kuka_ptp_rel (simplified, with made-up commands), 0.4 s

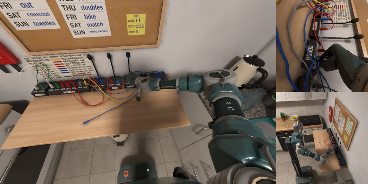R joints 78 34 -110 90 -8 -32 46, 682 -41 986, 76 -19 -63, 37 91 17, 0, tips 10 39 123, 16 59 126, 6 45 63, -10 42 56, -22 41 51. Torso joints 811. Base. Head -7 52. Camera 127 -12 1526, 62 -7 -78, -12 -99 0

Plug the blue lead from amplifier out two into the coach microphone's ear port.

PTP_REL {A1 -1.59, A2 0.02, A3 0.75, A4 -1.18, A5 -1.65, A6 0.76, A7 0.55}
GRIP(0.3)
